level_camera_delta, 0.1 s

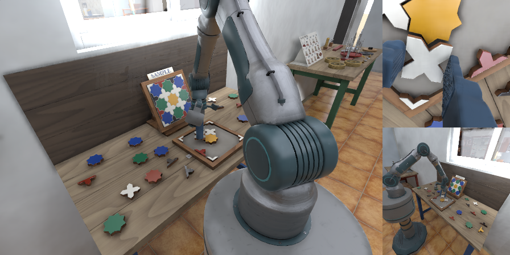R 16 553 766, 0 98 -19, -3 -19 -98, 49. Base. Camera 611, -2 55 83, 100 4 0

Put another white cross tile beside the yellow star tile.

R500502500500500500490 B500500500
